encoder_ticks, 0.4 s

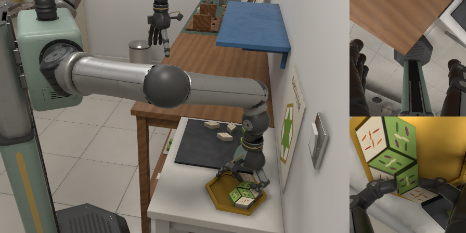R joints 113 59 -131 82 -70 13 -4, 538 -503 25, 1 -2 -100, -42 91 -2, 29, tips 0 -25 128, 23 89 139, 0 23 130, -23 92 138. L joints 141 23 -117 108 -72 42 -100, 473 108 272, 0 0 -100, 0 -100 0, 126, tips 0 76 145, 23 -74 147, 0 -74 147, -23 -74 147. Torso joints 687. Base. Camera 34 -1141 741, 32 79 -52, 93 -37 2
3330,2723,555,2976,1249,2198,2004,29,0,-25,128,23,89,139,0,23,130,-23,92,138,3649,2312,714,3273,1232,2528,911,126,0,76,145,23,-74,147,0,-74,147,-23,-74,147,687,0,0,2048

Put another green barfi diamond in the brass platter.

3333,2723,557,2977,1245,2199,2004,36,0,-30,130,23,89,139,0,23,130,-23,95,136,3649,2312,714,3273,1232,2528,910,126,0,76,145,23,-74,147,0,-74,147,-23,-74,147,687,0,0,2048
